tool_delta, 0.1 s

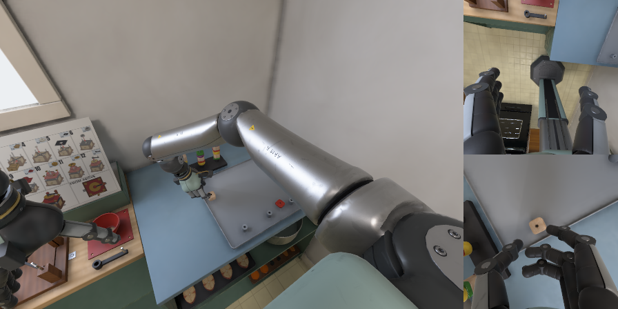R -117 652 499, 33 93 19, 9 17 -98, 7, tips 0 -39 145, 23 18 146, 0 -15 123, -23 -20 110. L -289 363 129, 0 100 0, 85 0 53, 126, tips 0 76 145, 23 -74 147, 0 -74 147, -23 -74 147. Base. Head -32 42. Camera 728, 0 67 74, 100 0 0

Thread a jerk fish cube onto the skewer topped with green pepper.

R499501503500500501499t500500500i500500500m500500500r500500500 L500500500500500500500 B500500500
